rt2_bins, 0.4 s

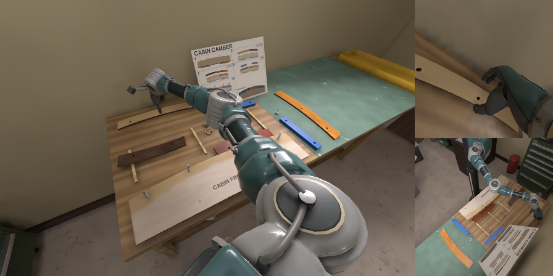R 765 -323 42, 0 1 -100, 94 -33 0, 65, tips 15 7 124, 24 87 125, 6 87 125, -10 40 66, -22 39 60. Base. Head -43 50. Camera 111 -57 569, 47 -44 -77, -69 -73 0

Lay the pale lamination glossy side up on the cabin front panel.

0 128 135 118 126 126 129 116 128 133 128 128 125 128 128 126 128 128 128 127 128 128 128 128 128 128 128 128
